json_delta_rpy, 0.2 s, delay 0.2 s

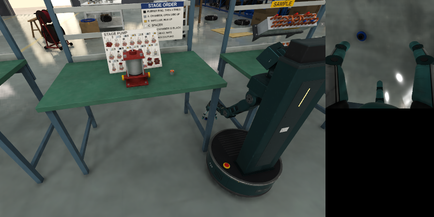R 599 6 130, 0 0 -100, -97 25 0, 148, tips 0 -85 152, 73 42 153, -73 42 152. Base. Camera -656 761 1328, 78 -14 -62, -20 -98 -3

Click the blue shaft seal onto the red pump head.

{"arm": {"position": {"x": -0.1, "y": 0.0, "z": -17.1}}}
